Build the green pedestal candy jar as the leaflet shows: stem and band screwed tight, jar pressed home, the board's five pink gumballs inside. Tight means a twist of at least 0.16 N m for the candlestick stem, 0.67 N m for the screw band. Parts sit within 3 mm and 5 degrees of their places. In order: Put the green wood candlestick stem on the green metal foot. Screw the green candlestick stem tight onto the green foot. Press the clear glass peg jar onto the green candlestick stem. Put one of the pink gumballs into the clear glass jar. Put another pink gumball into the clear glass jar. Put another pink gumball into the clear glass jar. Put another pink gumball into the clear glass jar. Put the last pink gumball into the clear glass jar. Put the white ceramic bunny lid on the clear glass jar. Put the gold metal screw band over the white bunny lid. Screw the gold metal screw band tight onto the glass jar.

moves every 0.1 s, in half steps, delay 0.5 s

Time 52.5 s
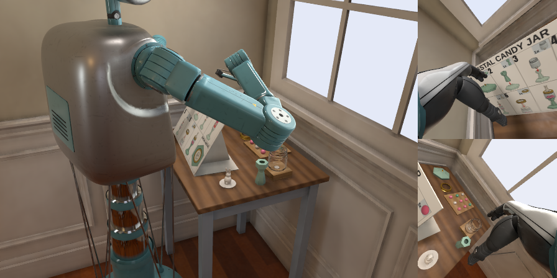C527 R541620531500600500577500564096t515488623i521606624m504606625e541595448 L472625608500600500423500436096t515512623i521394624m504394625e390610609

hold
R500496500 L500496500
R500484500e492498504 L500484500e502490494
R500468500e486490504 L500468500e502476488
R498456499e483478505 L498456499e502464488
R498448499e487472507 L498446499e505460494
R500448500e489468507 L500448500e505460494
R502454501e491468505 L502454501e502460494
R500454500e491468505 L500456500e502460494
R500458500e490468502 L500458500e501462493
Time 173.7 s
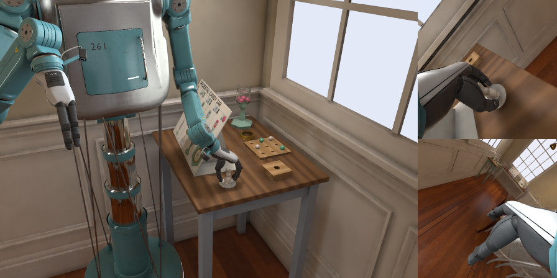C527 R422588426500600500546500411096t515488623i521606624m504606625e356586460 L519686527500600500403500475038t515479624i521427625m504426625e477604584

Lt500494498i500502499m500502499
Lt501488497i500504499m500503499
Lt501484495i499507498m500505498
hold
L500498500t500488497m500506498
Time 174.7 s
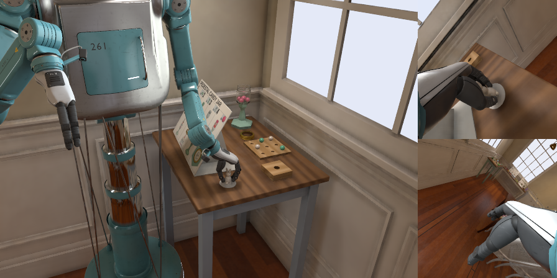C527 R422588426500600500546500411096t515488623i521606624m504606625e356586460 L519687527500600500403500475023t516471624i521434625m504433626e478604584

L502392501t500486496i500507498e511490523
L506398505500496500500t501485496i499508498m501506498e512494515
L516410513502492501500e513496509
L543428531502486501500e519492512
L569446550500480500500e525488517
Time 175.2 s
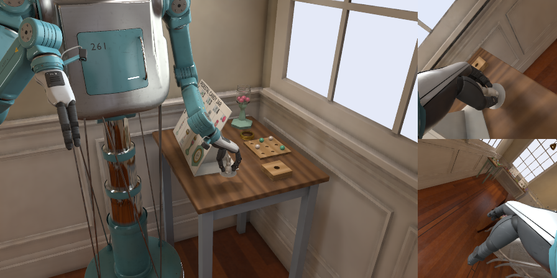C527 R422588426500600500546500411096t515488623i521606624m504606625e356586460 L520672527500600500403500475023t516472624i521434625m504434625e477602589

L580460563500476500500t500488497i500507499m500506498e527486522
L582468568500476500500t500490498i500505499m500505498e528486521
L581472570500476500500e525484522
L579476574503476499500e524484519
L575478578503476499500e521482520
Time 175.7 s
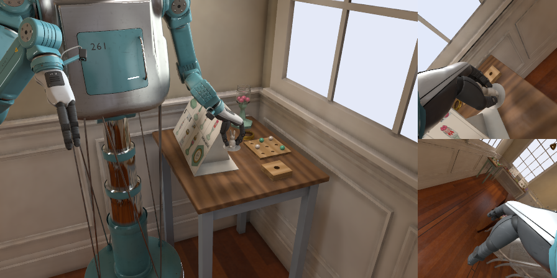C527 R422588426500600500546500411096t515488623i521606624m504606625e356586460 L524647531500600500405500470023t515472624i521434625m504434625e481600594

L571480581501478498500e520482522
L568480583500478500500e516482522
L562482590500476500500e514484521
L555482595501476498500t500488497e509482522
L549484599501476498500t500489497e505482525
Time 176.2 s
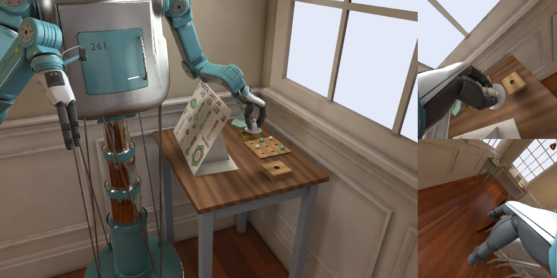C527 R422588426500600500546500411096t515488623i521606624m504606625e356586460 L545638549500600500414499449023t515472624i521434625m504434625e488596600

L538484602501476498500
L527486606501478498500
L517488607503478499500
L508490609502476501500
L497490608500476500500e481482529
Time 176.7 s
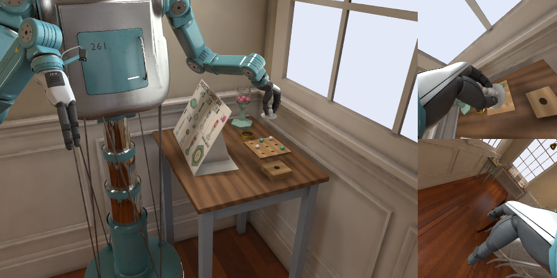C527 R422588426500600500546500411096t515488623i521606624m504606625e356586460 L563633572499600499427499432023t515472624i521434625m504434625e492591606

L488490608501476498500e476482530
L479490608503476499500e470484528
L471494606502478501500e468486524
L463496604500478500500e464488522
L459496603500476500500e463488520
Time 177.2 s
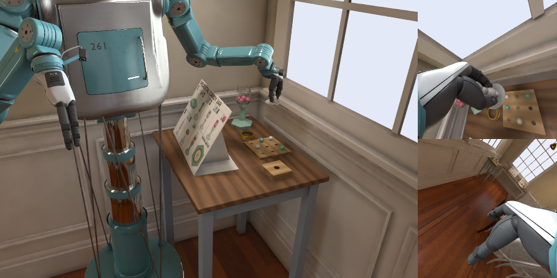C527 R422588426500600500546500411096t515488623i521606624m504606625e356586460 L570629600500600500443499418023t515472624i521434625m504434625e490587612

L453496602503476499500e464488518
L449498597503476499500e462488517
L445502595500476500500e465488516
L447502592500478500500
L453506579502482501500
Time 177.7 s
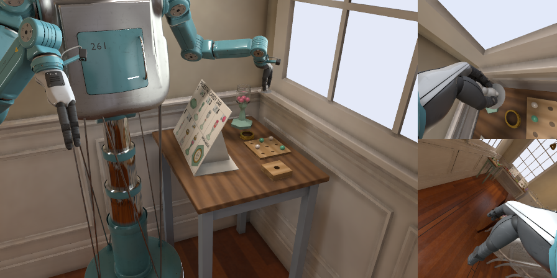C527 R422588426500600500546500411096t515488623i521606624m504606625e356586460 L564627629500600499462499408023t515472624i521434625m504434625e482583620

L460510561502484501500
L477518536
L491524513500496500500
L499518502
hold
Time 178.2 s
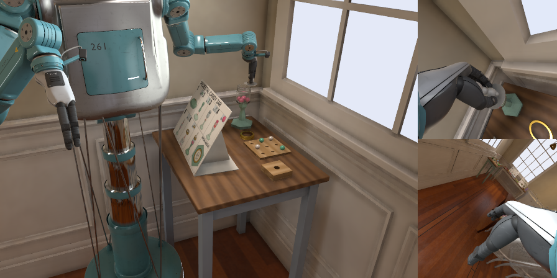C527 R422588426500600500546500411096t515488623i521606624m504606625e356586460 L551627655500600499483499401023t515472624i521434625m504434625e473580624

hold
hold
hold
hold
hold
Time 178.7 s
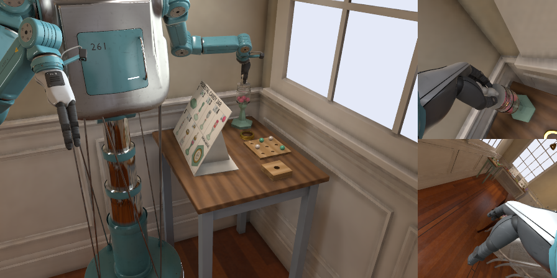C527 R422588426500600500546500411096t515488623i521606624m504606625e356586460 L545632664500600499491499400023t515472624i521434625m504434625e471580624

L500500500
L500504500503500499500
L500506500
L500508500
L500508500
L500506500
L500506500
L500506500
L500504500
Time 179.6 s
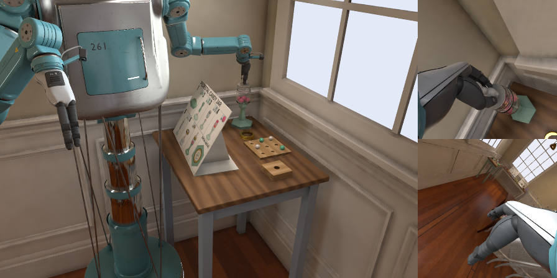C527 R422588426500600500546500411096t515488623i521606624m504606625e356586460 L545632664500600500491500400023t515472624i521434625m504434625e470580624

hold
hold
L500500500
L500494500
L500490500
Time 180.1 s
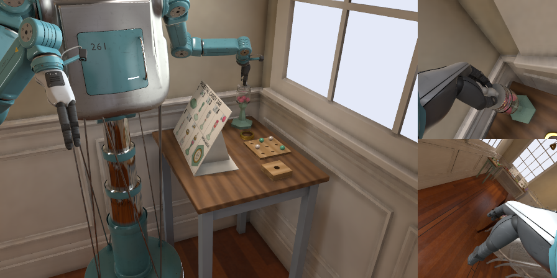C527 R422588426500600500546500411096t515488623i521606624m504606625e356586460 L545634664500600501491501400023t515472624i521434625m504434625e471581623

L500490500
L502494501
L503498499
L503502499
L500506500
L500506500
L500506500
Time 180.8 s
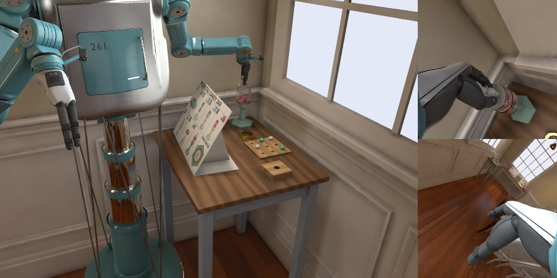C527 R422588426500600500546500411096t515488623i521606624m504606625e356586460 L545633664500600501491501400023t515472624i521434625m504434625e470581623

L500506500t501490497
L500506500
hold
hold
L500500500t501491498i500504499m500504499
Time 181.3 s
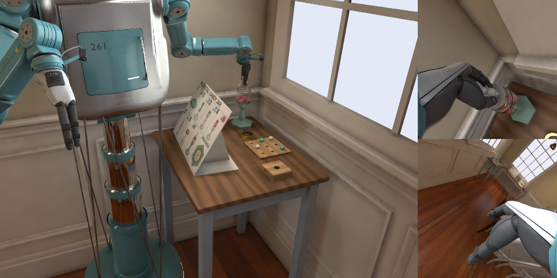C527 R422588426500600500546500411096t515488623i521606624m504606625e356586460 L545634664500600501491501400023t515472624i521434625m504434625e471581623

Lt500496499i500502499m500502499
Lt500501500i500499500m500499500
Lt500501500i500499500
Lt500502500i500498500m500498500
Lt500502500i500498500m500498500
Lt500505500i500495500m500495500
Lt500507500i500493500m500493500
L500498500
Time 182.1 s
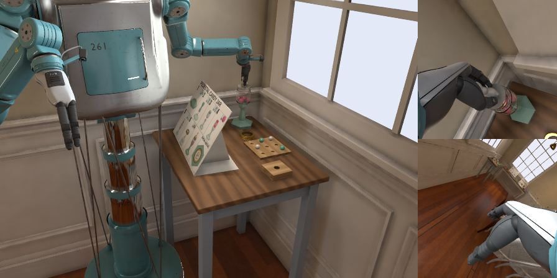C527 R422588426500600500546500411096t515488623i521606624m504606625e356586460 L545634664500600501491501400026t515474624i521433625m504433625e471581623

hold
L500496500t500502500i500498500
L500478500t500507500i500493500m500494500
L500452500t500512500i500488500m500488500
L500426500t500517500i500484500m500484500e495472522
L501410498t500517500i500484500m500484500e498466526
L502418483500496500500m500489500e506474519
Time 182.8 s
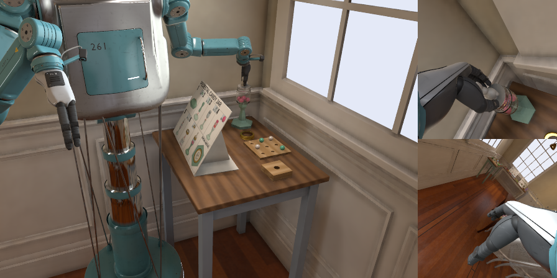C527 R422588426500600500546500411096t515488623i521606624m504606625e356586460 L545634664500600501491501400041t515481624i521425625m504425625e471581623

L504440462499490502500
L509472428499486502500
L511502403500482500500
L511532398500478500500
L509556406497478501500
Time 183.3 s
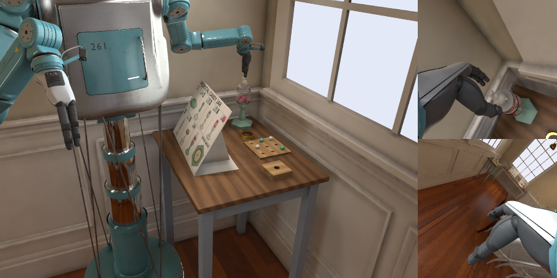C527 R422588426500600500546500411096t515488623i521606624m504606625e356586460 L545620664501600501491501400073t515497624i521409625m504409626e470576627

L509580424497480501500e526542457
L507596441499480502500e520538456
L506604458500480500500e517538453
L503608472500480500500e515534454
L500612487500484500500e514528458
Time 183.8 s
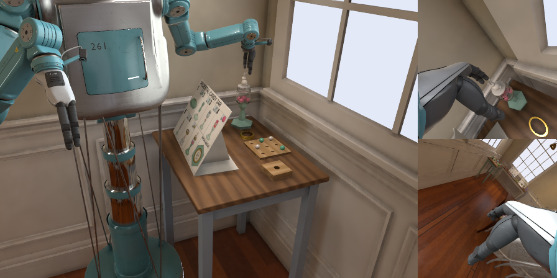C527 R422588426500600500546500411096t515488623i521606624m504606625e356586460 L547614645501600501505501400085t515503624i521404625m504403625e476580623

L501612494498490499500e514522462
L499612497498494499500e515520465
L500610500e522516466
L500604500e528512467
L500592500
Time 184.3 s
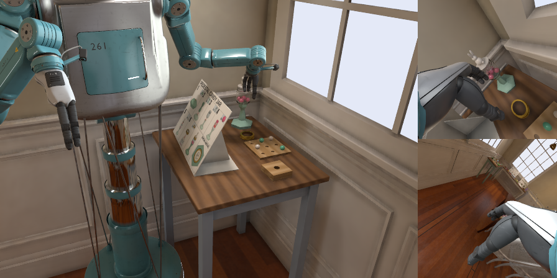C527 R422588426500600500546500411096t515488623i521606624m504606625e356586460 L549640631500600501524501403085t515503624i521404625m504403625e482591611

L500568500
L500542500
L500520500
hold
hold
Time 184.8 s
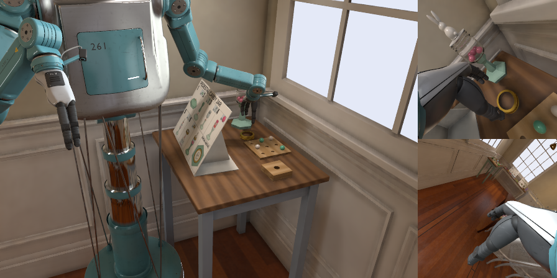C527 R422588426500600500546500411096t515488623i521606624m504606625e356586460 L549669630499600500529500404085t515503624i521404625m504403625e488595601

hold
hold
hold
hold
L499520502t500499500i500501500m500501500
L499540502t500497500i500503500m500502500
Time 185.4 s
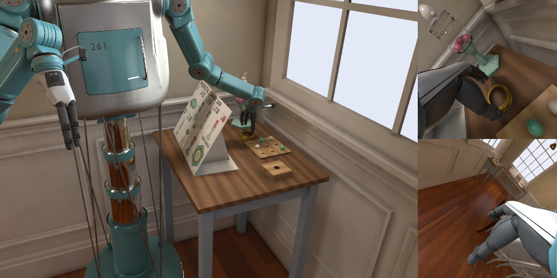C527 R422588426500600500546500411096t515488623i521606624m504606625e356586460 L549680630500600500529500404085t515503624i521404625m504403625e493596597

L500544500t500495501i500504501m500501500
L501536498t500489501i500508501m500503500
L500522500t500495500i500506500m500504500
Lt500492500i500509500m500510500
L500502500t500502500i500499500m500501500
Lt500492500i500503500m500501499
Lt501482499i499509500m500502499
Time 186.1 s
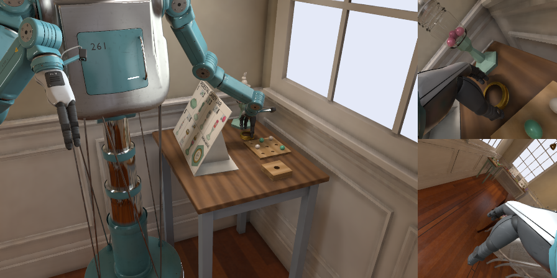C527 R422588426500600500546500411096t515488623i521606624m504606625e356586460 L549685630500600500529500404082t515502624i521405625m504404625e498595594

Lt501477499i499514500m500505500
Lt501481499
Lt501478497i500519498m500509499
hold
hold
